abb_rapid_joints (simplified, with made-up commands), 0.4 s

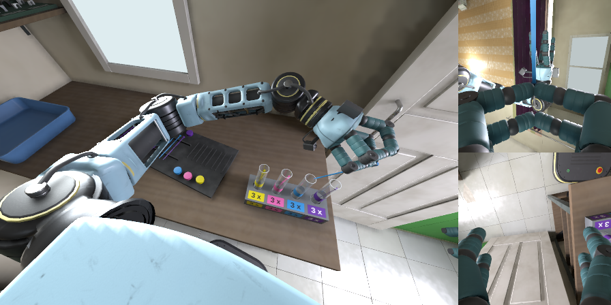R joints 24 125 -18 126 -58 80 110, 327 -386 250, 0 0 -100, 0 100 0, 112, tips 19 -66 131, 19 66 131, -19 66 131, -19 -66 131. L joints 73 24 -69 100 -44 44 33, 373 -157 341, -32 -94 -14, 95 -32 -1, 0, tips 19 6 109, 19 -7 110, -19 -5 108, -19 6 109. Torso joints 654. Base. Head 26 53. Camera 119 31 566, 53 26 -80, 44 -90 0
T_ROB_R: MoveAbsJ [24.1,125.1,-17.7,125.8,-58.1,79.8,110.0], v10, fine, tool0;
T_ROB_R: g_MoveTo 111.7;
T_ROB_R: Set_thumb [18.6,-65.8,131.2];
T_ROB_R: Set_index [18.6,65.7,131.2];
T_ROB_R: Set_middle [-18.6,65.7,131.2];
T_ROB_R: Set_ring [-18.6,-65.7,131.2];
T_ROB_L: MoveAbsJ [73.2,23.6,-69.3,100.0,-43.7,44.0,33.4], v10, fine, tool0;
T_ROB_L: g_MoveTo 0.0;
T_ROB_L: Set_thumb [18.6,5.8,109.5];
T_ROB_L: Set_index [18.6,-7.1,109.8];
T_ROB_L: Set_middle [-18.6,-5.5,108.4];
T_ROB_L: Set_ring [-18.6,5.5,108.7];
Set_torso [654.4];
Set_base [0.0,0.0,0.0];
Set_head [26.0,53.4];

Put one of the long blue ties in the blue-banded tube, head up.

T_ROB_L: MoveAbsJ [66.9,26.5,-69.0,99.7,-43.2,45.9,27.2], v100, fine, tool0;
T_ROB_L: Set_thumb [18.6,0.5,105.8];
T_ROB_L: Set_index [18.6,1.3,103.5];
T_ROB_L: Set_middle [-18.6,1.4,103.4];
T_ROB_L: Set_ring [-18.6,-1.5,103.7];
Set_base [0.0,-0.2,0.0];
